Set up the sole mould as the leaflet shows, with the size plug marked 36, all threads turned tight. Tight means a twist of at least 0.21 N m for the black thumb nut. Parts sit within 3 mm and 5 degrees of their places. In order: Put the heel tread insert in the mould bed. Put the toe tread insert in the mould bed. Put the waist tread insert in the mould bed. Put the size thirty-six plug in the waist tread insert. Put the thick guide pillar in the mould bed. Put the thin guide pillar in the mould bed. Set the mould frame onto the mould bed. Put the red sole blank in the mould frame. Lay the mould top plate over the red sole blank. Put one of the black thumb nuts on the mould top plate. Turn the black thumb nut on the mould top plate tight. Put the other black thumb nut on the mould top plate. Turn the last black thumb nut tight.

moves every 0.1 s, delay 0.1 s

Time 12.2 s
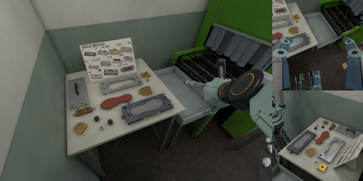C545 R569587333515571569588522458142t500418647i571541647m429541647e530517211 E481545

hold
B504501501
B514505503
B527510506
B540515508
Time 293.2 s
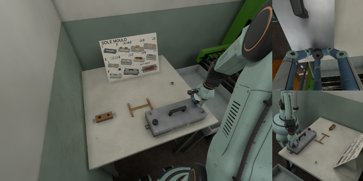C549 R591649351500600500552500586022t500481645i517510645m483509645e563522298 E481550

R499499500501556500500
R499498501500557500500
R500498501500556501500
R500499501500556501500
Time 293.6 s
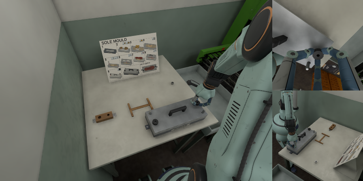C549 R591649351500600500598500518022t500481645i517510645m484509645e563522299 E481550

R500498500500555500500
R500498500501555500500
R500499500501556500500
R500498500500555500500
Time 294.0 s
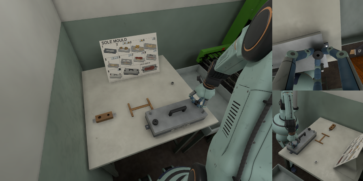C550 R591649351500600500586500448022t500481645i518510645m484509645e563522298 E481550

R500498500500556500500
R501499500500556500500
R501498499500555501500
R500498499501552501500
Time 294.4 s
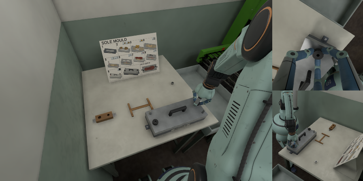C549 R591649351500600500509500400022t500481645i518510645m484509645e563522299 E481550

R500499499500533500500
hold
hold
hold
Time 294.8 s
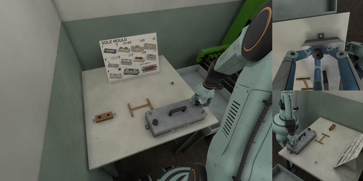C550 R591649351500600500469500405022t500481645i518510645m484509645e563522299 E481550

Rt500512495i485490492m514493493
Rt500501500i499500500m501500500
R500498499500499500500t500498500i502501500m498501500
R500499499500495500500t500497500i503502500m497502500
R500500499500477500500t500494500i506503500m494504500
R500500500500458500500t500492500i506504501m493505501
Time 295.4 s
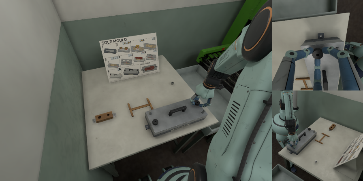C549 R591649351500600500477500403029t500477646i520511646m481511645e563522298 E481550

R500500500500448500500t500494500
R500500500500447499500m497502501
R500500500500446499500
R500500500500447500500
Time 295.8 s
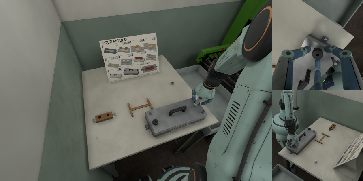C549 R591649351500600500550500413043t500470646i526515647m475515646e563522298 E481550

R500500500500447500500t500500501
R500500500500447500500
R500500500500447500500
R501500500500447500500
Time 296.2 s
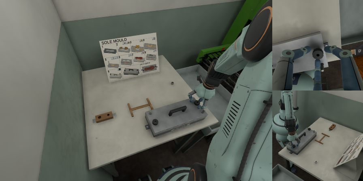C549 R591649351500600500597500475043t500470647i526515647m474515647e563522298 E481550

R500500500500446499500
R500500500500447499500
R500500500499447500500
R500500500499447500500
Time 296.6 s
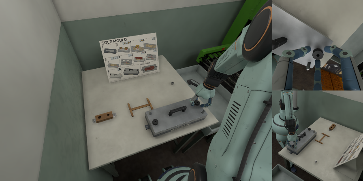C549 R591649351500600500585500552043t500470647i526515647m474515647e563522298 E481550

R500500500500446500500
R500500500500447500500
R500500500500447499500
R500500500500451499500
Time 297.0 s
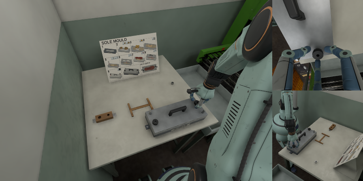C549 R591649351500600500521500598043t500470647i526515647m474515647e563522298 E481550

R500500500500470500500
R500500500500489500500
hold
hold
